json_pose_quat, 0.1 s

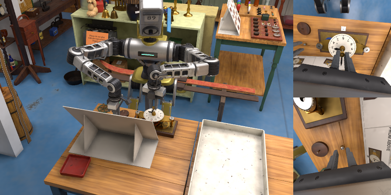R 430 -114 47, 0 0 -100, 100 -9 0, 25. L 425 92 146, 0 0 -100, 24 97 0, 15. Base. Camera 1556 278 1049, -79 -16 -59, -19 98 0
{"right": {"position": [0.430, -0.114, 0.047], "rotation": [0.002, 0.738, 0.675, 0.002], "gripper": 0.025}, "left": {"position": [0.425, 0.092, 0.146], "rotation": [0.001, -0.121, -0.993, 0.002], "gripper": 0.015}, "base": [0.000, 0.000, 0.000]}

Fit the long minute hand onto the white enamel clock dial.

{"right": {"position": [0.431, -0.114, 0.046]}, "left": {"position": [0.424, 0.092, 0.146], "gripper": 0.000}}
